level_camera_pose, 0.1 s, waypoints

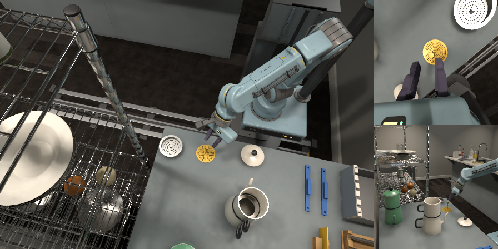R 84 808 353, -37 86 -35, -67 1 74, 28. Camera 918, 0 89 45, 100 0 0
R521702338463586465433501574028

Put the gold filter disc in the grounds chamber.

R521703338464586464432501573027
